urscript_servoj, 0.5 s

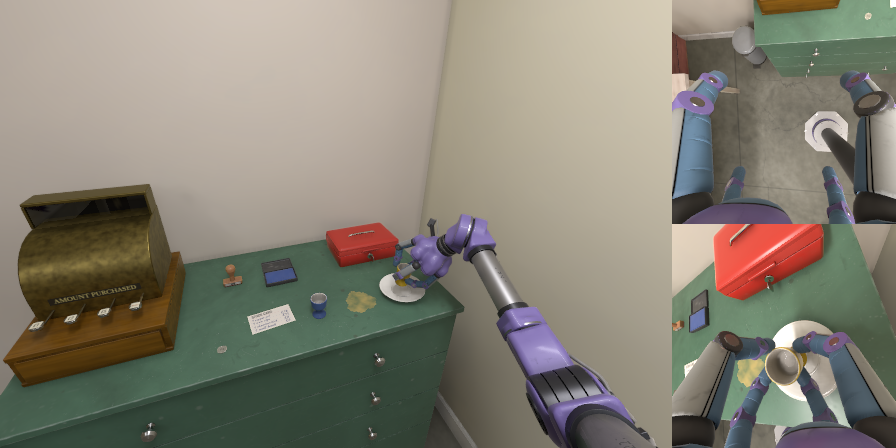R joints 38 35 67 -154 91 -66, 778 -502 83, 57 29 -77, -69 -33 -64, 44, tips 0 -31 178, 31 -1 178, 0 33 179, -29 0 177. L joints 39 107 141 -106 117 -40, 345 369 378, 30 11 -95, 67 -73 13, 195, tips 0 110 179, 110 0 179, 0 -110 179, -110 0 179. Camera 106 -31 659, 84 -30 -46, -34 -94 0
servoj([0.6552, 0.6090, 1.1670, -2.6794, 1.5959, -1.1448]) # right
rq_move(198) # right
set_thumb([0.000, -0.031, 0.178]) # right
set_index([0.031, -0.001, 0.178]) # right
set_middle([0.000, 0.033, 0.179]) # right
set_ring([-0.029, 0.000, 0.177]) # right
servoj([0.6754, 1.8760, 2.4542, -1.8537, 2.0478, -0.6927]) # left
rq_move(0) # left
set_thumb([0.000, 0.110, 0.179]) # left
set_index([0.110, 0.000, 0.179]) # left
set_middle([0.000, -0.110, 0.179]) # left
set_ring([-0.110, 0.000, 0.179]) # left

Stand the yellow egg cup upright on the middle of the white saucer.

servoj([0.6410, 0.6095, 1.1763, -2.6828, 1.5701, -1.1223]) # right
rq_move(217) # right
set_thumb([0.000, -0.028, 0.177]) # right
set_index([0.027, 0.000, 0.176]) # right
set_middle([0.000, 0.027, 0.176]) # right
set_ring([-0.025, 0.000, 0.176]) # right
servoj([0.6753, 1.8754, 2.4543, -1.8551, 2.0497, -0.6935]) # left
